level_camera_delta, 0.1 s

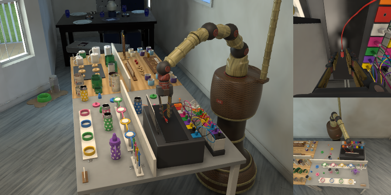R 100 891 1480, 5 98 -20, 97 0 24, 28. Base. Camera 1102, -1 47 89, 100 1 0

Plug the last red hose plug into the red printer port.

R500506501500500500500 B500500500
